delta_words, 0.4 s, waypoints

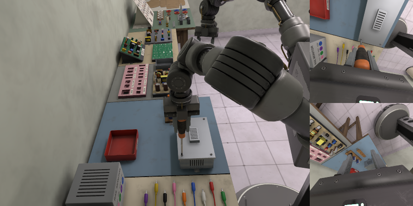R 205 549 1118, -13 94 -31, 92 0 -39, 55. L 37 564 579, -1 100 0, 100 1 0, 29. Camera 782, -6 61 79, 100 10 0

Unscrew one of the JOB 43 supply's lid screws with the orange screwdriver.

R left 1 L down 2 away 2 ccw 55 close 29
